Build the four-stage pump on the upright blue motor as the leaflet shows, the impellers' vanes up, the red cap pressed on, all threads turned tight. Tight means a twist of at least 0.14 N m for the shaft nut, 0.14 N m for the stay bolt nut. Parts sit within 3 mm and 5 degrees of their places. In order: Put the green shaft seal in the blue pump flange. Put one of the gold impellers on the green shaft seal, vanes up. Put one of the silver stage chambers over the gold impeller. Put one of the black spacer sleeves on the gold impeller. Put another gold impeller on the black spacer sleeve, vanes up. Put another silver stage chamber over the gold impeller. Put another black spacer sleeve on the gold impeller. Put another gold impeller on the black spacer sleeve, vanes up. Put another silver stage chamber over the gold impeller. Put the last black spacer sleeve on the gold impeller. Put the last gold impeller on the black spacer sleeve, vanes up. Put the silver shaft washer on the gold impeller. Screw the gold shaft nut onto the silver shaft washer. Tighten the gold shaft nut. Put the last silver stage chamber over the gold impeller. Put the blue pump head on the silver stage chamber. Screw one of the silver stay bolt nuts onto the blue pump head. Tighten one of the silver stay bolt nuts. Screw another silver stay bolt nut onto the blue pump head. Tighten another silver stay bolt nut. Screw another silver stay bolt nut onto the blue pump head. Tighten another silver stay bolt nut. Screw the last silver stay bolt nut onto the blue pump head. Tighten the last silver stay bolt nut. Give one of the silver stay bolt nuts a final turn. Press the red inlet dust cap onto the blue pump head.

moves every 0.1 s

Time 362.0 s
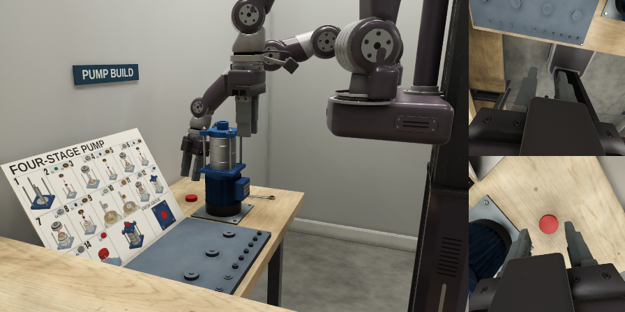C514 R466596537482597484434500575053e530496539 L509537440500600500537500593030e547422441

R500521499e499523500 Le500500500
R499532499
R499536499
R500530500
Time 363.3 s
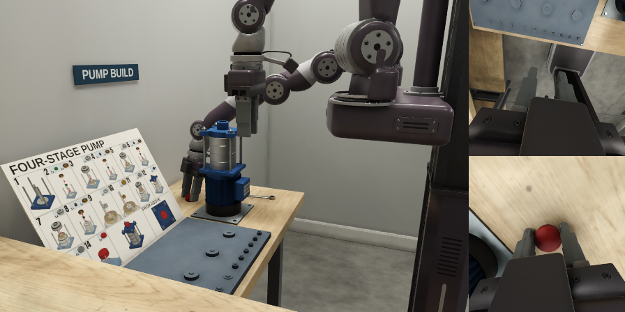C514 R465614537482597484434500575040e534521538 L509537440500600500537500593030e547422441

hold
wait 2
R501491500
R502481500
R502466500
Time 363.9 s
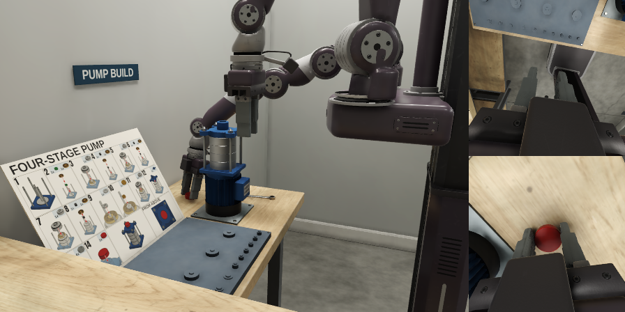C514 R465611537482597484434500575040e532514538 L509537440500600500537500593030e547422441

R503456499
R502452500
R502455500
R502457500
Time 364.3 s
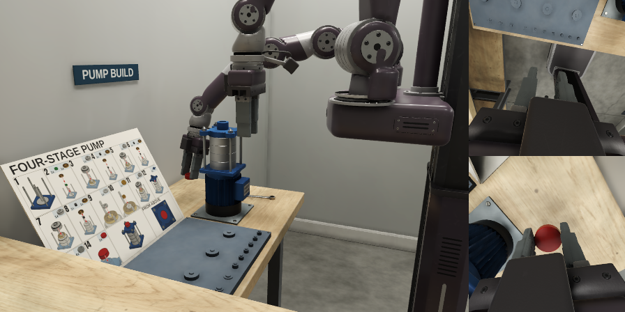C514 R466592536482597485434499575040e530492539 L509537440500600500537500593030e547422441

R502457500
R502455500
R501452500
R502450500499501500500
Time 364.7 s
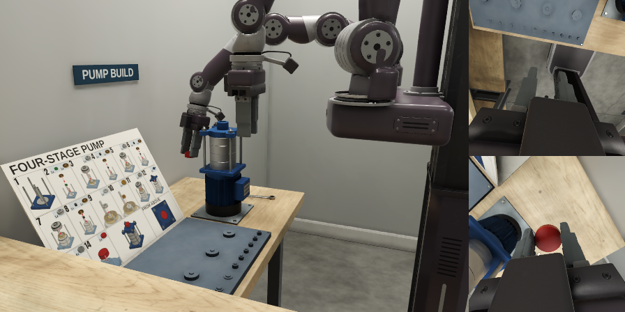C514 R466576536482597485434500575040e532475538 L509537440500600500537500593030e547422441

R503450499499503500500
R504449497500509499500
R507449495500514499500
R511449492500517500500
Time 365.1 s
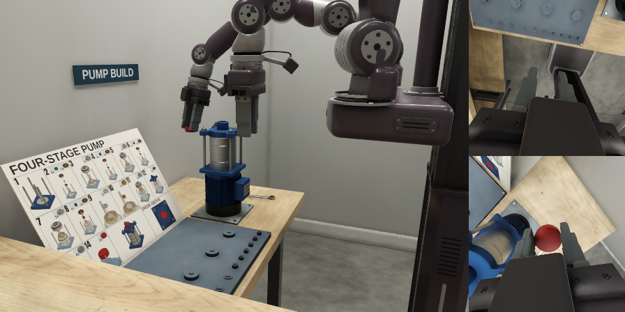C514 R467553535480597487444500583040e538459536 L509537440500600500537500593030e547422441

R514452489500517500500
R523462482499517499500
R531473474499517499500
R536485469500517499500
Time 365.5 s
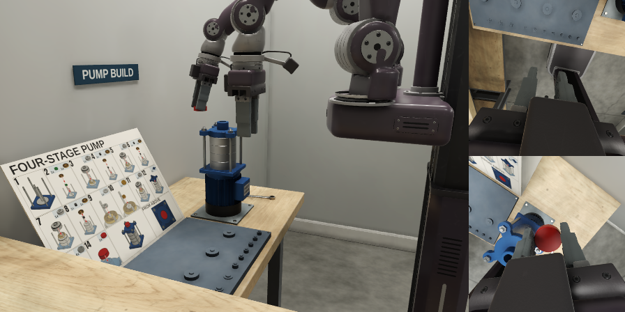C514 R476536528477597492466500594040e548442530 L509537440500600500537500593030e547422441

R537493468500517499500
R535499470499514499500
R530504474499511499500
R519508484
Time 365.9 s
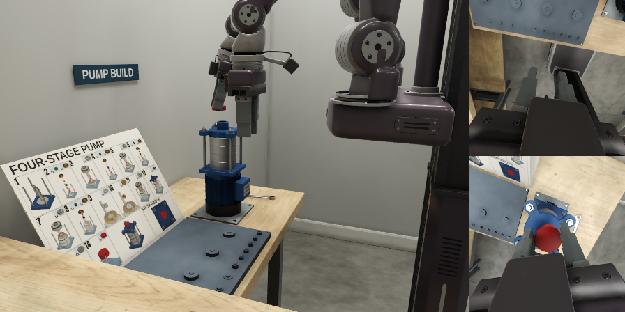C514 R490536515476597497487500599040e558434523 L509537440500600500537500593030e547422441

R508510494500502500500
R502507499
hold
hold
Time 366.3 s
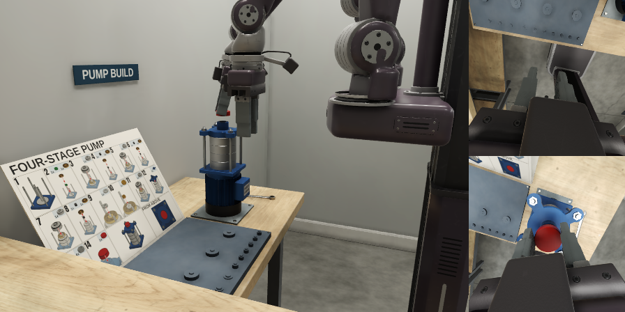C514 R492539514476597497488500599040e557434522 L508537440500600500537500593030e547422441

hold
hold
hold
hold
R501507500
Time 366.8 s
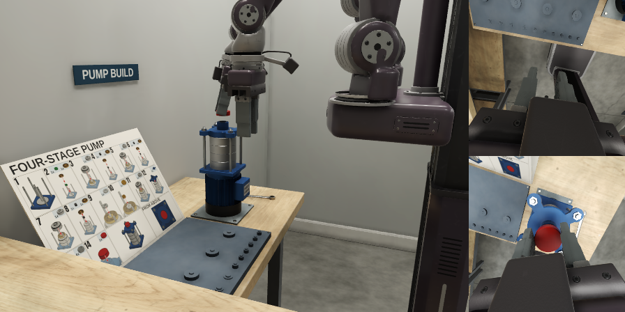C514 R492539514476597497488500599040e557434522 L509537440500600500537500593030e547422441

R501515500
R501515500
R501511501
hold
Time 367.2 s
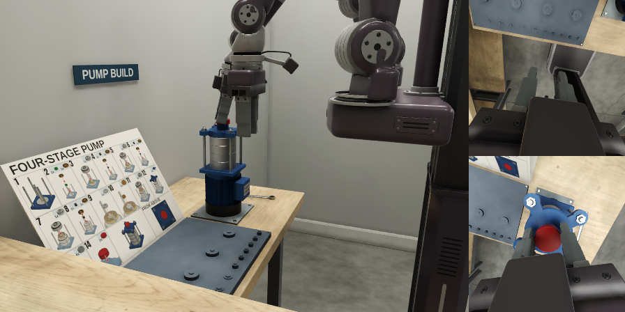C514 R492545514476597497488500599040e554437521 L508537440500600500537500593030e547422441

R502501500
hold
hold
R502502501
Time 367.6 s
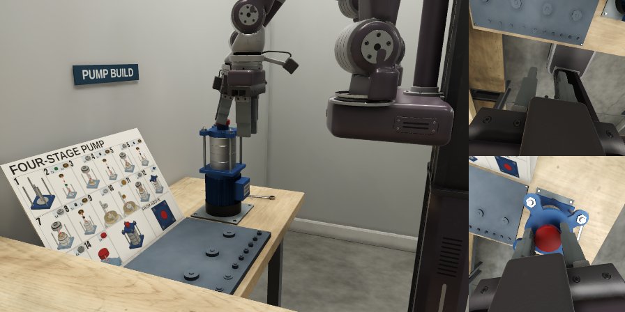C514 R492545514476597497488500599040e554438521 L508537440500600500537500593030e547422441

R502505501
R501507500
R502509500 L501500501
R502509500
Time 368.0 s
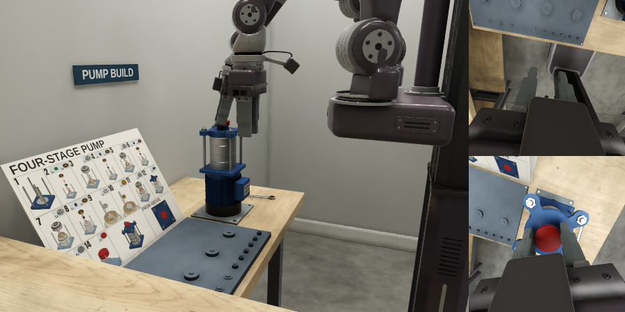C514 R492546514475597498488499599040e554438521 L509537440500600500537500593030e547422441

hold
hold
hold
R502503500
R502499500
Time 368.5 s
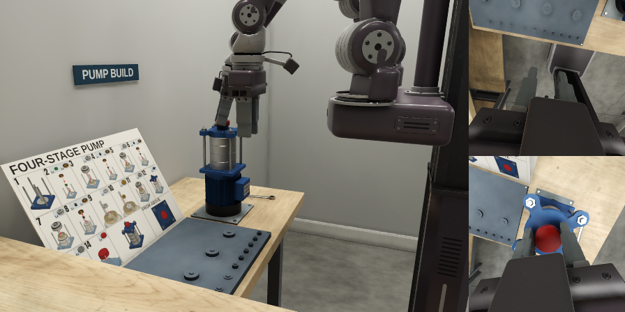C514 R492546514475597498488499599040e554438521 L509537440500600500537500593030e547422441

R502498500
hold
hold
R502497500499500500530
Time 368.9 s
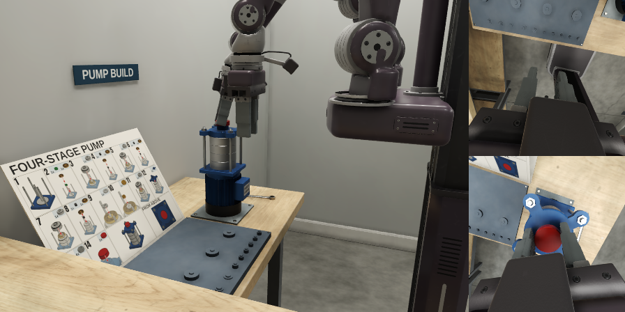C514 R492546514476597498488500599040e554438521 L508537440500600500537500593030e547422441

hold
hold
hold
R501496501
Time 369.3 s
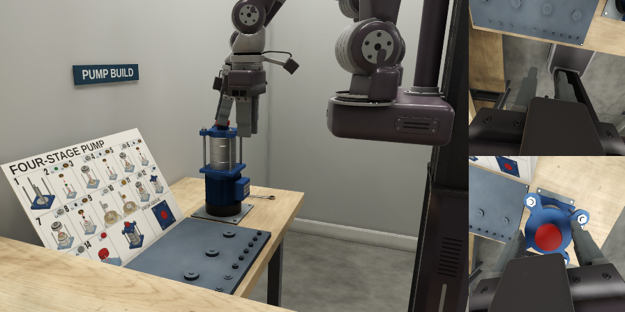C514 R492545514476597497488500599070e554438521 L509537440500600500537500593030e547422441

R501489501
R504479501
R508468501
R518465502
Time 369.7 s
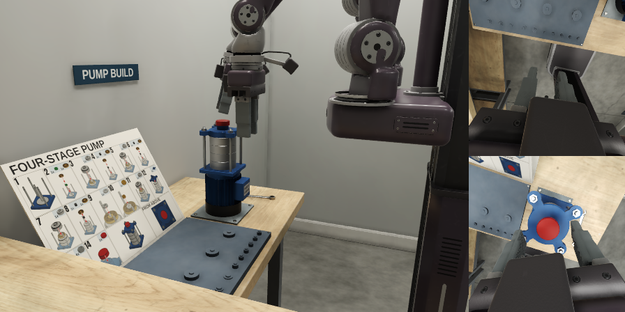C514 R494535514476597497488500599070e559433522 L508537440500600500537500593030e547422441

R533470503
R541478504
R540483505
R531488504
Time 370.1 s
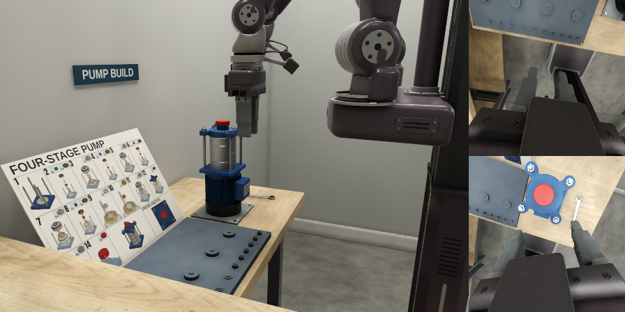C514 R509525516475597497488500599070e574423524 L509537440500600500537500593030e547422441

R521493503
R512496501
hold
hold
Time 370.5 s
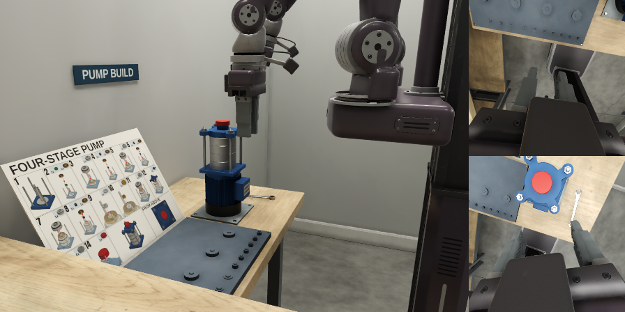C514 R513524516476597497488500599070e579421524 L509537440500600500537500593030e547422441

R501500501
hold
hold
hold
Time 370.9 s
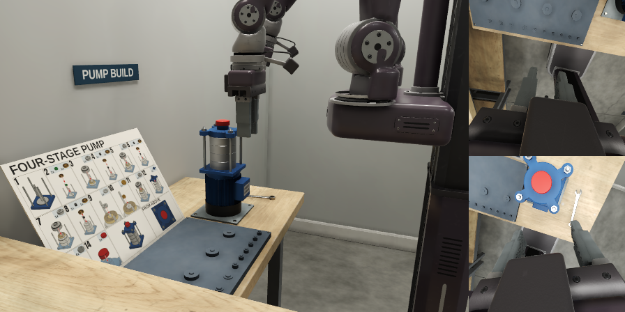C514 R513524516476597497488500599070e579421524 L509537440500600500537500593030e547422441

hold
hold
hold
hold
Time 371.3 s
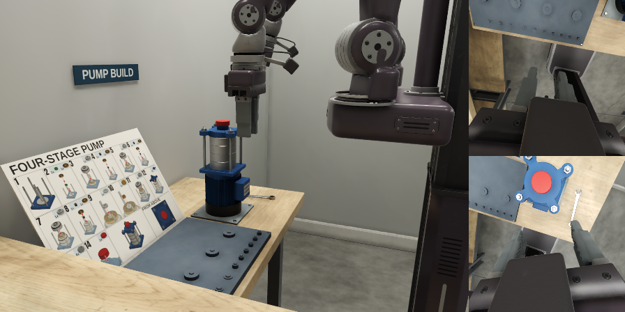C514 R513524516476597497488500599070e579421524 L509537440500600500537500593030e547422441

done
